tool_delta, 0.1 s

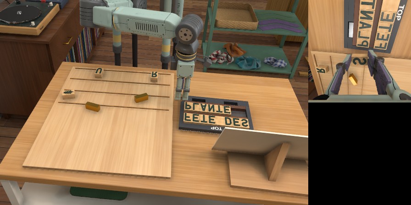R 118 635 835, 0 100 9, -2 9 -100, 44. Base. Camera 728, 2 64 77, 100 -3 0

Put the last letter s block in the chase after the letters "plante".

R561508502501500503494
